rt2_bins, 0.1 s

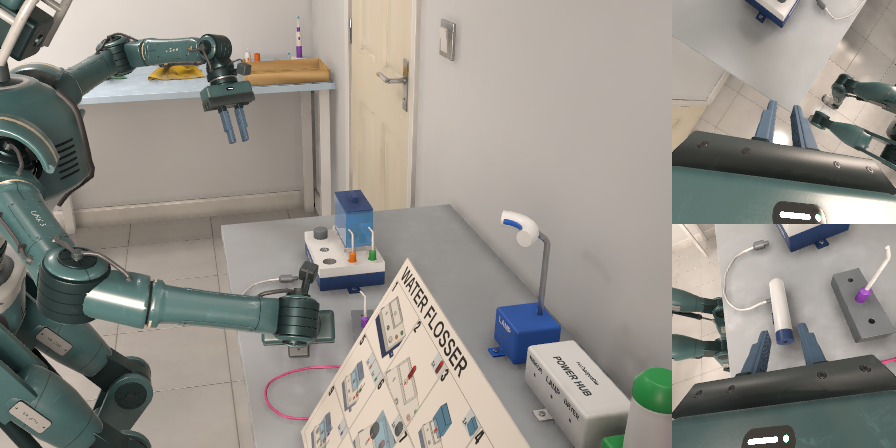R 501 -359 33, 13 78 -61, 99 -16 0, 39. L 462 221 209, 16 -42 -89, -93 -36 0, 21. Base. Camera 348 -1408 696, 19 90 -40, 98 -21 -1

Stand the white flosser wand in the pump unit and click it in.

0 128 130 124 128 128 128 165 128 128 128 128 128 128 206 128 128 128
